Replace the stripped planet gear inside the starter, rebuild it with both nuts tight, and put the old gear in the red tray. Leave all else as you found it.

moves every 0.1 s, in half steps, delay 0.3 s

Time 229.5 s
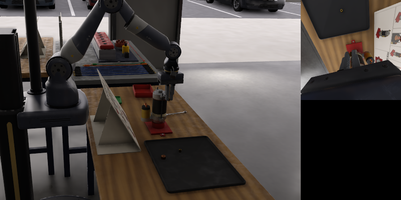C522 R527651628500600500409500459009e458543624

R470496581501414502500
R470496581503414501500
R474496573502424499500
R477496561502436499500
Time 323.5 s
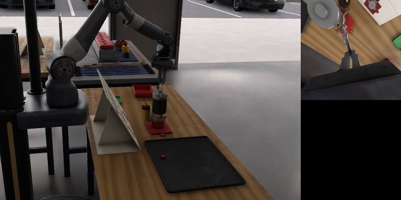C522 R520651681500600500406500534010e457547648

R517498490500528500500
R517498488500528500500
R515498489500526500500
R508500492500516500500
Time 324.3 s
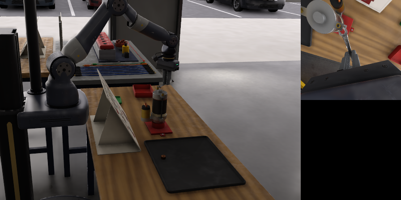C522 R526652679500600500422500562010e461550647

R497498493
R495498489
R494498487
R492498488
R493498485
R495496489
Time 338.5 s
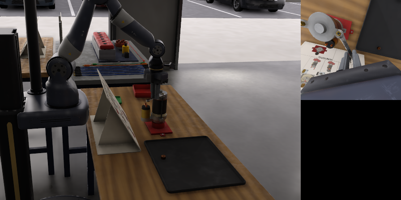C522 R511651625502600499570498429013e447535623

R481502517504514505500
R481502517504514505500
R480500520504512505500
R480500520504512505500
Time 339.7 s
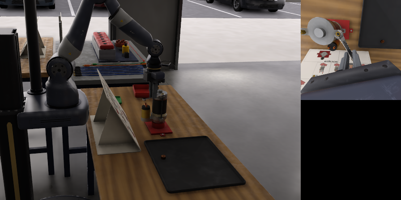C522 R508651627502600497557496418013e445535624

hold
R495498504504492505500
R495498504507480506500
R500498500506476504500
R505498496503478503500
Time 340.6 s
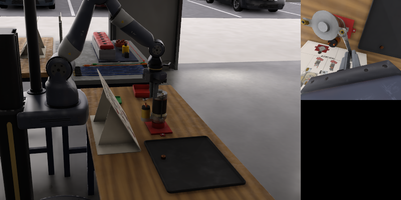C522 R509651626499600500570501429010e447536623

R499498498
R498498495
R497498493
R496500491
R496500491
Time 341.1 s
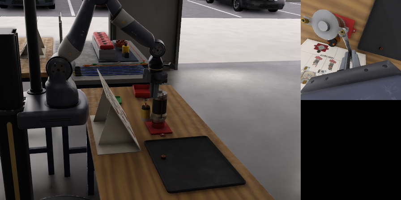C522 R509651626499600500573501432010e447536623

R496498491
R497498493
hold
hold
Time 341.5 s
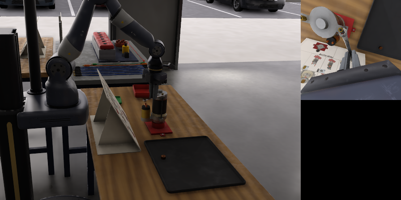C522 R508651624499600500573501432010e447536622

hold
R497494493499498498500
R496484486499496498500
R497464488501494497500
R501448502500488500500
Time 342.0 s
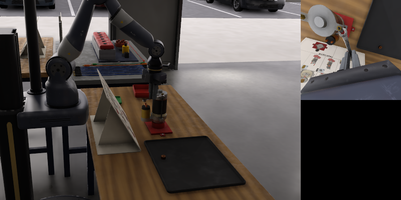C522 R508651624499600500573501432010e447535622

R515454535500468500500
R531472565500446500500
R540490585500434500500
R543504592502432499500
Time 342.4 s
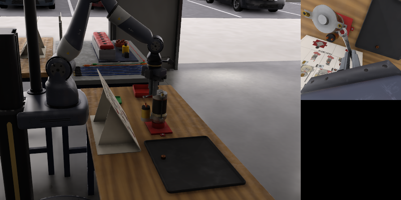C522 R508644622500600500577500436010e442533621

R543510592503434501500
R543510592502434499500
R543508592502434499500
R543508592502434499500
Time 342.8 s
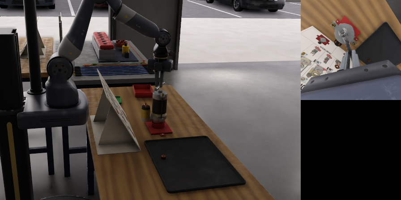C522 R516641639500600500597500476010e447536628

R543510591502434499500
R543512592502432499500
R541522587502434499500
R537538578502434499500
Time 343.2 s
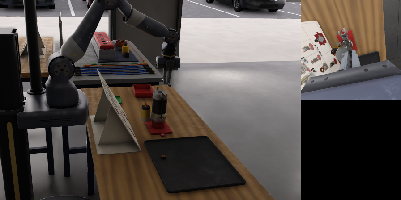C522 R526643660500600500596500526010e456543637

R530562561502434499500
R520582546502434499500
R516594537502432499500
R515594535502434499500
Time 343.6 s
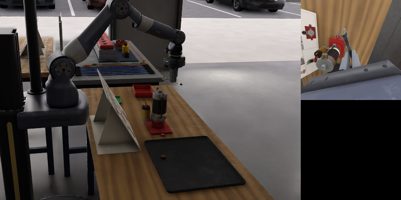C522 R536649679499600500571500571010e466554648

R515594535502434499500
R517592534502434499500
R515594533502432499500
R513594529501436497500
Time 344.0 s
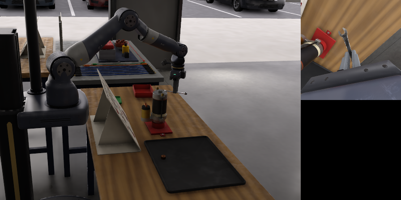C522 R540669689499600500527500596010e474569656

R510582517501452497500
R503568507500470500500
R500546500500486500500
R499524498
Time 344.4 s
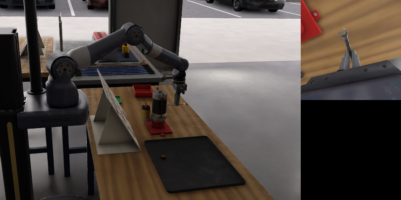C522 R544690696499600500478500598010e480587662

R499508498
R497502497500500500516
hold
R499498498
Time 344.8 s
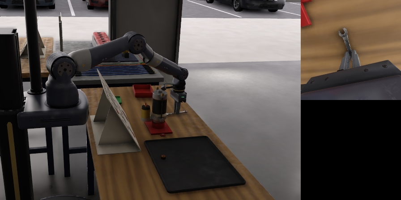C522 R544701697499600500464500593010e482596664

hold
hold
hold
hold
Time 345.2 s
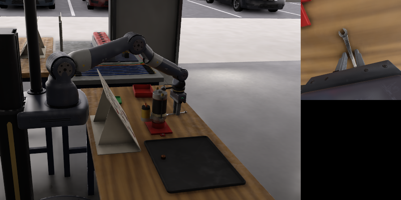C522 R544701697499600499464500593026e482596664

R499466498
R498434495502502499500
R494412476
R492406458500502500506
R490406443
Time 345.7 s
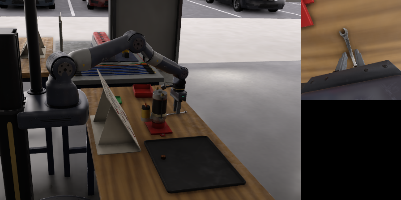C522 R544697697500600500464500593026e482595663

R488410433500502500500
R487414431500504500500
R487412431
R487412431499502503500
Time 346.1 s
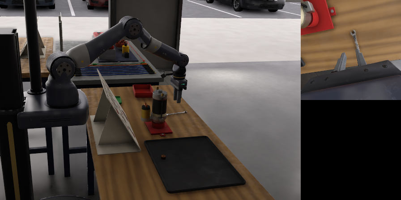C522 R543677688500600500466500594032e478577657

R485414432499502503500
R485420428
R484428420500502500500
R483454407500504500500
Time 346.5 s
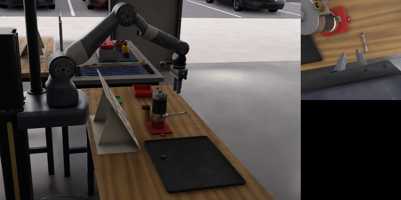C522 R540658673500600500468500595032e472561647

R480480397
R479496393498502501500
R478500392
R479514393500502500500
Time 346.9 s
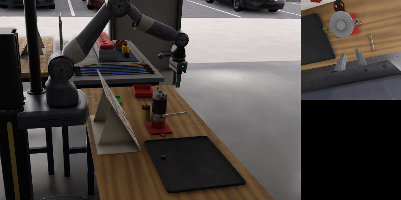C522 R536646655500600501470499595032e464549637

R481528399500504500500
R482546405
R482558411500502500500
R481564414500502500500
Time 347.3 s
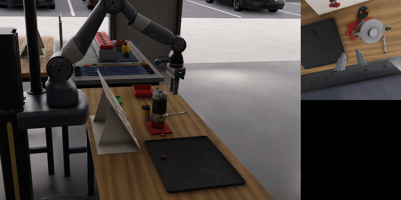C522 R532648631500600501471499596032e461545627

R481566414498504501500
R484564415
R483564413499502498500
R483564413499502498500
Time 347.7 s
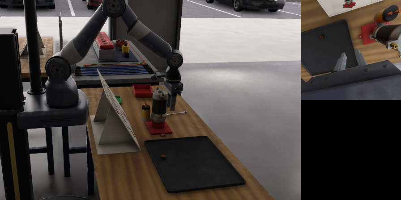C522 R528661612499600501473499596032e464547617

R482564416
R482564416500502500500
R484564415500504500500
R486554425
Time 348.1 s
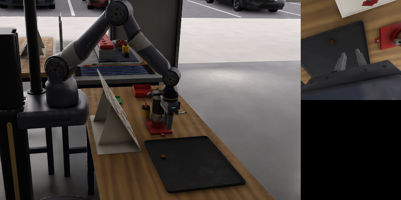C522 R525675593500600500475500597032e469553607

R487544442
R492522468
R498506490
hold
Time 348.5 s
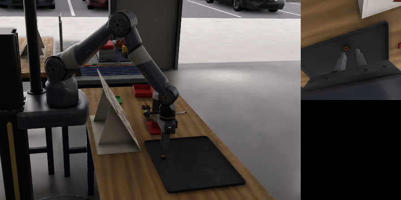C522 R522689576499600501476499597032e473562595

hold
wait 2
R496498502
hold
hold
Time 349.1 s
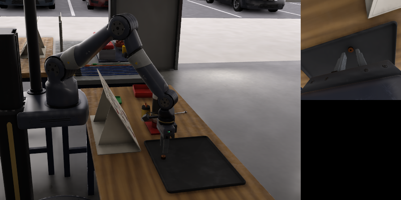C522 R521691573499600500476500597032e474565592

hold
R500520500499502498500
R500540500
R500540500
R498526501
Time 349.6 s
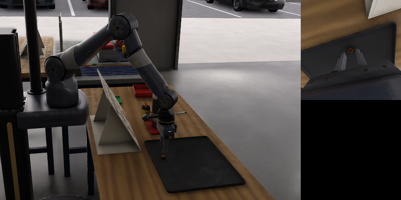C522 R521691573500600500476500597032e474564593

R498512501
hold
hold
R499498498500500500468
